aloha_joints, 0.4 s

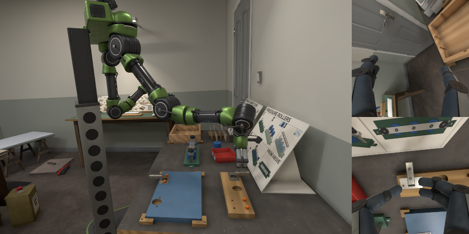R joints 60 33 60 37 -109 72, 409 -667 71, -1 0 -100, -57 -82 0, 30, tips 0 -24 129, 12 23 131, -12 23 131. L joints 1 -8 137 11 -108 15, 512 205 245, 86 1 -51, -49 -28 -83, 126, tips 0 75 145, 12 -74 147, -12 -74 147. Torso joints 686. Base. Camera -157 -1220 443, 44 88 -20, 89 -46 -5
[0.011, -0.148, 2.399, 0.185, -1.886, 0.270, 1.00, 0.000, 0.075, 0.145, 0.012, -0.074, 0.147, -0.012, -0.074, 0.147, 1.050, 0.578, 1.048, 0.654, -1.900, 1.255, 0.24, 0.000, -0.024, 0.129, 0.012, 0.023, 0.131, -0.012, 0.023, 0.131, 0.686, 0.000, 0.000, 0.000]

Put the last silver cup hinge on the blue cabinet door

[0.010, -0.148, 2.398, 0.184, -1.886, 0.271, 1.00, 0.000, 0.075, 0.145, 0.012, -0.074, 0.147, -0.012, -0.074, 0.147, 1.053, 0.584, 1.015, 0.654, -1.882, 1.234, 0.24, 0.000, -0.025, 0.129, 0.012, 0.023, 0.131, -0.012, 0.023, 0.131, 0.686, 0.000, 0.000, 0.000]
